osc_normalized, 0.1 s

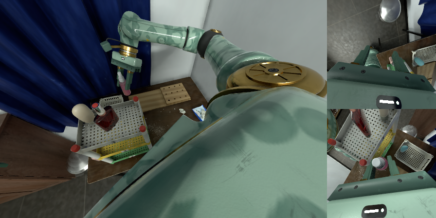R 445 -188 366, -13 56 -82, 97 23 0, 33. L 512 328 278, 8 -4 -100, 48 -87 7, 63. Base. Head -47 57. Camera 86 -52 704, 37 -40 -84, -74 -68 0

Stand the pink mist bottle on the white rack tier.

[-0.099, 0.064, 0.055, 0.000, 0.000, 0.000, 0.45, 0.000, 0.000, 0.000, 0.000, 0.000, 0.000, -0.15, 0.000, 0.000, 0.000, 0.000, 0.000]
